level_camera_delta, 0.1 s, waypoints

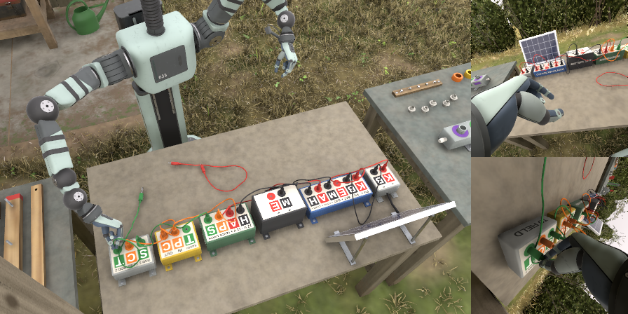R -400 1143 462, 11 64 -76, 92 22 31, 0, tips 12 34 105, 14 44 106, 6 37 55, -9 34 50. L 177 985 1125, -42 84 -35, -64 0 77, 14, tips 13 -21 104, 13 -58 105, 5 -37 62, -8 -34 56. Base. Camera 1238, 0 81 58, 100 0 0

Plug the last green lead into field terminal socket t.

R493522503502501501500t502519492i503482492m500500498r500501498 L500499500500500500501t500500500i500500500m500500500r500500500 B500501500
